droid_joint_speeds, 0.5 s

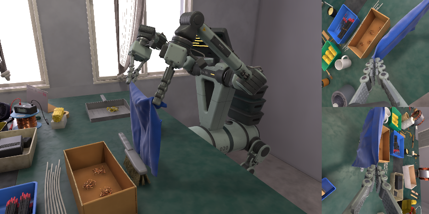R joints 121 -7 -99 55 110 -58 -28, 666 246 1049, 47 47 -75, 87 -9 49, 3. L joints 105 55 -64 59 76 -103 -35, 660 502 1044, 42 -1 -91, -54 -81 -24, 2. Torso joints 239. Camera 928 1109 1244, -39 -86 -32, -91 41 0

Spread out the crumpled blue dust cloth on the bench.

[-0.01, 0.03, -0.01, 0.08, -0.02, 0.03, 0.05, 0.95, -0.04, 0.04, 0.01, 0.06, 0.01, 0.02, 0.02, 0.97, 0.000]
